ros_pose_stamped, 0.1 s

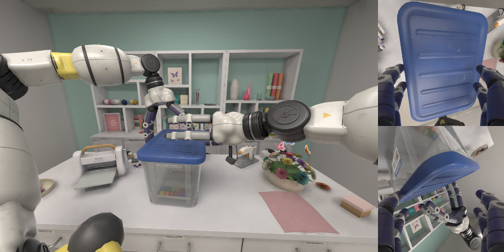R 540 407 327, 0 95 -30, -92 12 37, 202, tips 30 -122 233, 29 116 235, -29 117 235, -29 -117 235. L 545 564 295, 16 -21 -97, 56 -79 26, 202, tips 29 117 235, 29 -120 233, -29 -120 233, -29 117 235. Camera 143 63 499, 72 65 -25, 67 -74 0
right_pose: {position: {x: 0.5395, y: 0.4065, z: 0.3274}, orientation: {x: -0.446, y: 0.671, z: 0.493, w: 0.328}}
right_gripper: {position: 0.2017}
right_thumb: {thumb_x: 0.0298, thumb_y: -0.1222, thumb_z: 0.2325}
right_index: {index_x: 0.0295, index_y: 0.1165, index_z: 0.2347}
right_middle: {middle_x: -0.0295, middle_y: 0.1165, middle_z: 0.2347}
right_ring: {ring_x: -0.0295, ring_y: -0.1165, ring_z: 0.2347}
left_pose: {position: {x: 0.5455, y: 0.5641, z: 0.2952}, orientation: {x: 0.944, y: 0.303, z: 0.043, w: 0.123}}
left_gripper: {position: 0.2017}
left_thumb: {thumb_x: 0.0295, thumb_y: 0.1168, thumb_z: 0.2346}
left_index: {index_x: 0.0295, index_y: -0.1202, index_z: 0.2334}
left_middle: {middle_x: -0.0295, middle_y: -0.1201, middle_z: 0.2334}
left_ring: {ring_x: -0.0295, ring_y: 0.1168, ring_z: 0.2345}

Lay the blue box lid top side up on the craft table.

right_pose: {position: {x: 0.5364, y: 0.4095, z: 0.3433}, orientation: {x: -0.450, y: 0.664, z: 0.502, w: 0.325}}
right_gripper: {position: 0.1984}
right_thumb: {thumb_x: 0.0288, thumb_y: -0.1097, thumb_z: 0.2375}
right_index: {index_x: 0.0295, index_y: 0.1163, index_z: 0.2347}
right_middle: {middle_x: -0.0295, middle_y: 0.1163, middle_z: 0.2347}
right_ring: {ring_x: -0.0295, ring_y: -0.1163, ring_z: 0.2347}
left_pose: {position: {x: 0.5470, y: 0.5609, z: 0.3113}, orientation: {x: 0.943, y: 0.304, z: 0.044, w: 0.127}}
left_gripper: {position: 0.1947}
left_index: {index_x: 0.0295, index_y: -0.1073, index_z: 0.2382}
left_middle: {middle_x: -0.0295, middle_y: -0.1072, middle_z: 0.2382}
